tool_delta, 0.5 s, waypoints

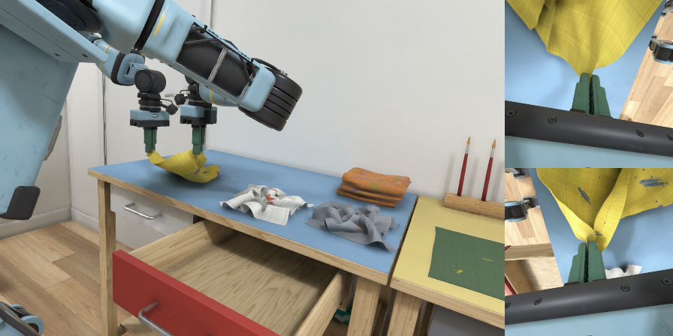R -139 161 838, 0 100 0, 41 0 91, 2. L -308 195 953, 1 100 0, -61 1 -79, 3. Base. Camera 1058, 2 23 97, 100 -9 0

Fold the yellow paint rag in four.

R502498462500500530498 L476478427500500503502 B500500500
